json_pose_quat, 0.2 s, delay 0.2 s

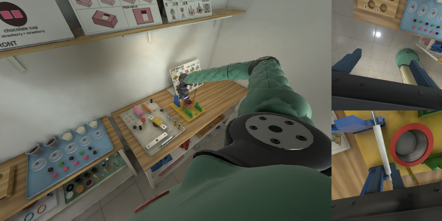R 687 -673 104, 0 0 -100, -100 0 0, 19. L 626 634 594, 0 0 -100, 0 -100 0, 110. Base. Head -38 47. Camera 125 -49 829, 54 -42 -73, -61 -79 0
{"right": {"position": [0.687, -0.673, 0.104], "rotation": [0.002, 0.705, -0.709, 0.000], "gripper": 0.019}, "left": {"position": [0.626, 0.634, 0.594], "rotation": [0.000, 1.000, 0.000, -0.001], "gripper": 0.110}, "base": [0.000, 0.000, 0.000], "head": [-0.656, 0.819]}

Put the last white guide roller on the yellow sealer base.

{"right": {"position": [0.695, -0.637, 0.175], "rotation": [0.001, 0.709, -0.706, 0.001]}, "left": {"position": [0.624, 0.634, 0.595]}, "base": [0.000, 0.000, 0.001], "head": [-0.654, 0.818]}
